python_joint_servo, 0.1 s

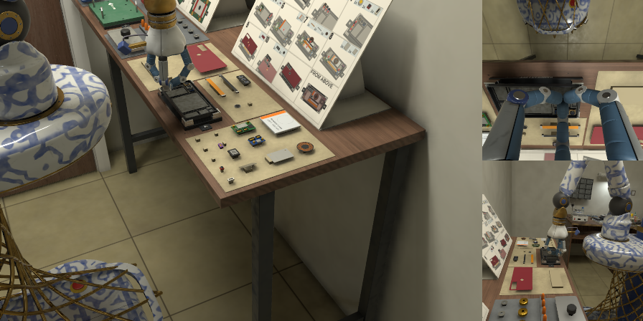R joints -18 25 -6 134 6 21 -53, 377 65 837, 0 -1 -100, 50 86 -1, 3, tips 0 -9 133, 9 5 133, -8 5 133. Torso joints 526. Base. Camera 37 -980 1436, 35 72 -60, 89 -45 -2
arm.servo_j([-0.310, 0.430, -0.110, 2.347, 0.099, 0.367, -0.925])
arm.gripper.move(0.003)
arm.move_thumb(0.000, -0.009, 0.133)
arm.move_index(0.009, 0.005, 0.133)
arm.move_middle(-0.008, 0.005, 0.133)
torso.move(0.526)
base.move(0.000, 0.000, 0.000)

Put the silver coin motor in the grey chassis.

arm.servo_j([-0.353, 0.441, -0.100, 2.342, 0.109, 0.360, -0.883])
arm.gripper.move(0.000)
arm.move_thumb(0.000, 0.000, 0.127)
arm.move_index(-0.002, -0.001, 0.124)
arm.move_middle(0.003, -0.002, 0.123)
